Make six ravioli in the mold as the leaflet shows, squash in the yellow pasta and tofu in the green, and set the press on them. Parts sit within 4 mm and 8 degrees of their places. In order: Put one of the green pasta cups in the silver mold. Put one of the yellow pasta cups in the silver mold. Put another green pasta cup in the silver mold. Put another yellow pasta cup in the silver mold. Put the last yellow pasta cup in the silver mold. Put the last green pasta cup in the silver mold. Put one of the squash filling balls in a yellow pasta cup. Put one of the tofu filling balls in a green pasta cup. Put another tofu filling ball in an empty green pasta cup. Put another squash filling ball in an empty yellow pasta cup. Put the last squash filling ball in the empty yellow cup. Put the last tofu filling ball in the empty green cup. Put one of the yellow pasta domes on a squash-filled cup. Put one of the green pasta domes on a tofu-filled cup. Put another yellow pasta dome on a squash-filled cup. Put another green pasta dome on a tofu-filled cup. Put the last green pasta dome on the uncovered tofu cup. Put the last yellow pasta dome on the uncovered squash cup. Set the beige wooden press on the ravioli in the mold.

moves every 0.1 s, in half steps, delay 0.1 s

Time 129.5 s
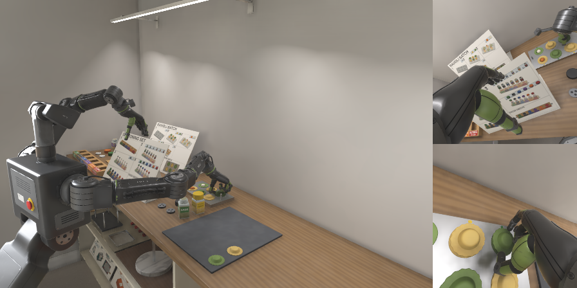C515 R506663600500600500597500526031t516516608i516578608m506545565r490542557l479541552e461619517 L405588592500600500441500419096t515512623i521394624m504394625r487393622l472396602e323561602

R497498499t500499501i500501502r500499500
R497494499t500498502i500503504r500499500
R496490498t499498502
R498478494t500498503i500501503
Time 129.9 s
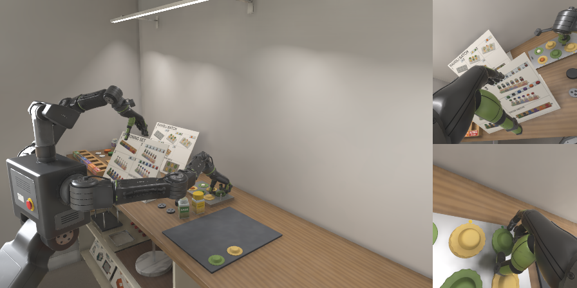C515 R505663599500600500597500526033t516515609i516581611m506545565r490541558l479541552e461619517 L405588592500600500441500419096t515512623i521394624m504394625r487393622l472396602e323561602

R501466483500502500500t500499502m500500502r500500502l500500501
R509466451t500499501i499500500m500499505r500499504l500499504e520484456
R516474418500502500500t500499501m500499507l500499503e530488421
R520486399500504500500r500498503l501498503e529498405
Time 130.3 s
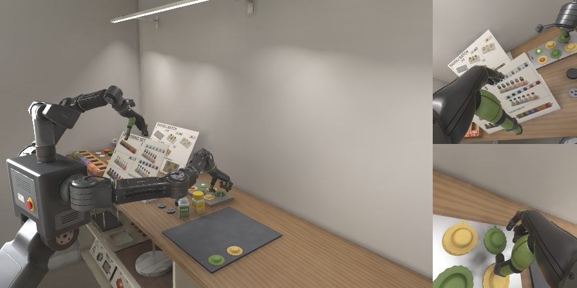C515 R507658592500600500597500525035t515513611i515581613m506544568r490540560l478540555e465616507 L405588592500600500441500419096t515512623i521394624m504394625r487393622l472396602e323561602

R520494394500504500500m500500504r500500502l501499503e524502404
R518498395500504500500r500500502
R514498396m500500502r500500502
R511496395500502500500r500500502l500500502
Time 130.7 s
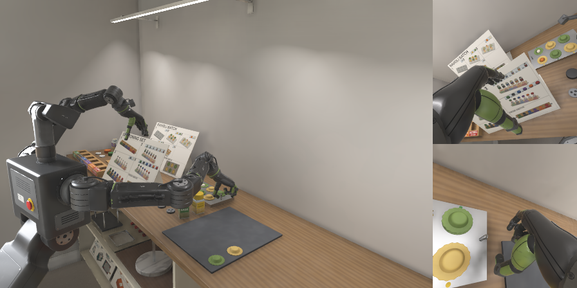C515 R512657570500600500597500522035t515512612i515581612m506544573r490540563l479539558e469617485 L406588592500600500441500419096t515512623i521394624m504394625r487393622l472396602e323561602

R508496395500504500500r500500502
R506498391
R503498394498502501500r500501501
R500496393498502501500
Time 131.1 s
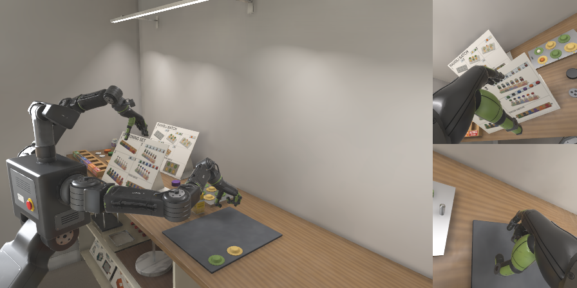C515 R514658547500600500598500520035t515512612i515581612m506544574r490540566l479539559e467617464 L405588592500600500441500419096t515512623i521394624m504394625r487393622l472396602e323561602

R497496395500504500500
R493498393500504500500
R489496395
R487496394498504501500
